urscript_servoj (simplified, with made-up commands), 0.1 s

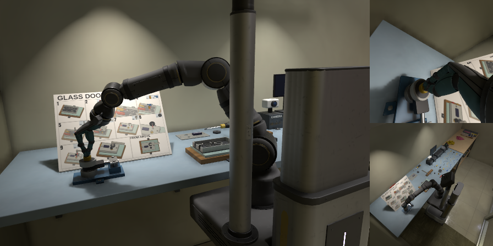R joints -45 23 21 84 -24 39 26, 328 473 89, 1 2 -100, 64 76 2, 0, tips 13 36 104, 20 40 105, 5 39 104. Torso joints 424. Base. Camera -504 493 339, 89 -40 -21, -41 -91 -4
servoj([-0.7900, 0.4002, 0.3631, 1.4684, -0.4261, 0.6780, 0.4601])
rq_move(255)
set_thumb([0.013, 0.036, 0.104])
set_index([0.020, 0.040, 0.105])
set_middle([0.005, 0.039, 0.104])
set_torso([0.424])
set_base([0.000, 0.000, 0.0000])

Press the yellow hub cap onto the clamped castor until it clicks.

servoj([-0.7911, 0.4001, 0.3633, 1.4636, -0.4263, 0.6855, 0.4582])
set_thumb([0.014, 0.049, 0.098])
set_index([0.018, 0.034, 0.103])
set_middle([0.004, 0.034, 0.101])
set_torso([0.422])
set_base([0.000, 0.000, -0.0001])
